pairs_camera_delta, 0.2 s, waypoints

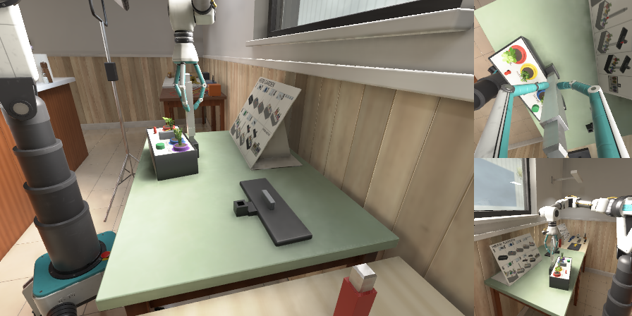R -168 -179 819, 0 93 38, 82 21 -53, 21, tips 0 -16 198, 12 8 198, -17 10 199. Base. Camera 362, 1 -91 -41

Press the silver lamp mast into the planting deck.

position x=+0 y=+7 z=+3 grip=+16 thumb thumb_x=-1 thumb_y=+31 thumb_z=-13 index index_x=-36 index_y=-22 index_z=-20 middle middle_x=+41 middle_y=-29 middle_z=-24 | base forward=+0 left=+0 turn_left=+0.0
